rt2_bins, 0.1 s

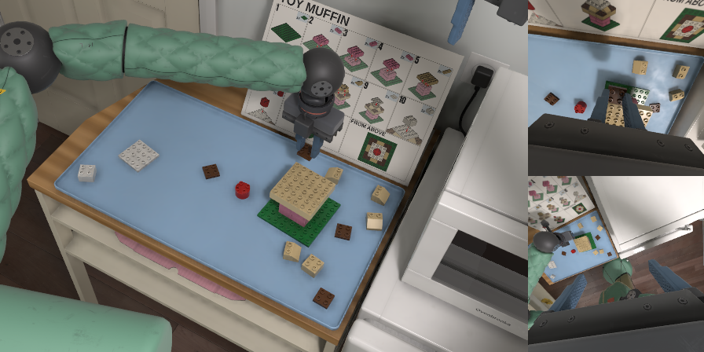R 518 -429 581, 0 0 -100, -48 -88 0, 110. L 719 -215 114, 0 0 -100, -42 -91 0, 25. Camera -105 -216 1079, 60 6 -79, 17 -98 5

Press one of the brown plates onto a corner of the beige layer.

0 128 128 128 128 128 128 0 114 134 135 128 128 128 225
